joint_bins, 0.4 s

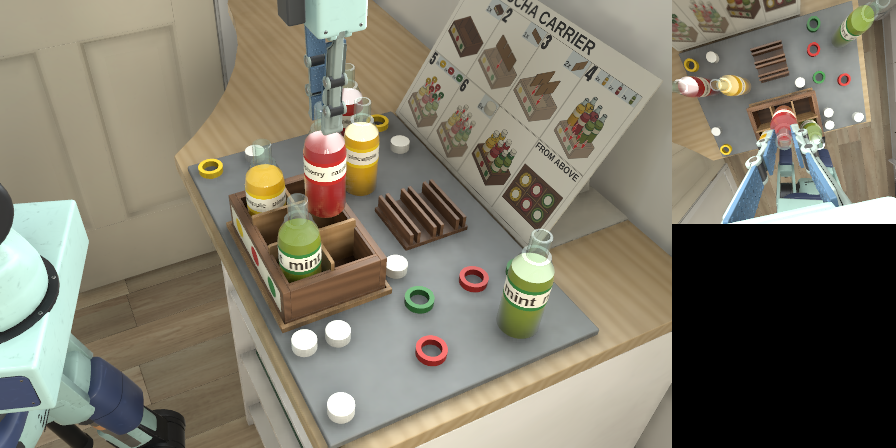R joints -36 10 -16 102 3 68 1, 432 161 262, 0 0 -100, 32 -95 0, 25. Torso joints 399. Base. Camera 355 -557 738, 9 73 -68, 99 -12 0

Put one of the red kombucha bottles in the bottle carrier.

128 131 129 134 129 120 128 21 128 128 128 128
